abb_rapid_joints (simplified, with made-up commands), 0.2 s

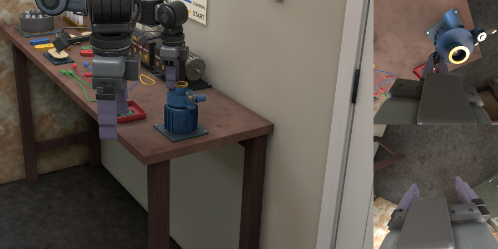R joints -34 98 14 101 -69 3 105, 363 -552 1175, 0 0 -100, 0 -100 0, 94. L joints -5 0 -1 95 -31 -91 23, 391 198 954, 0 0 -100, -15 -99 0, 15. Torso joints 769. Base. Camera 557 -1520 1622, -6 90 -42, 100 8 1
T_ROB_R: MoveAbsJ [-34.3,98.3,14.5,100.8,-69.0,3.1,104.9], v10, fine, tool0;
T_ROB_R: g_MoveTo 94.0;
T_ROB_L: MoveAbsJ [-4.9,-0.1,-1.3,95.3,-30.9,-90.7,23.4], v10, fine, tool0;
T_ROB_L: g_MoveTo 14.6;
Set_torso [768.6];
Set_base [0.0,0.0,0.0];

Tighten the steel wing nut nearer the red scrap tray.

T_ROB_L: MoveAbsJ [-4.7,-0.3,-0.5,95.2,-33.6,-90.3,19.4], v20, fine, tool0;
T_ROB_L: g_MoveTo 0.1;
Set_base [0.1,-0.1,0.0];
